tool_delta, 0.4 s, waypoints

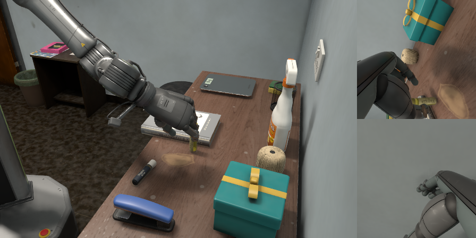R -764 264 196, 78 14 -61, -61 -3 -79, 114, tips 18 -13 147, 25 124 148, 5 125 149, -15 125 145, -33 123 122. L 10 478 688, 24 84 48, -90 1 43, 29, tips 18 -23 148, 18 -88 149, 8 -52 88, -11 -48 78, -25 -46 70. Camera 574, 0 53 85, 100 0 0

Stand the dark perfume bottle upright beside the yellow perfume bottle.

R500500500500500500500 L515527485501559503501t500499500i500500500m500500500r500500499l500500499
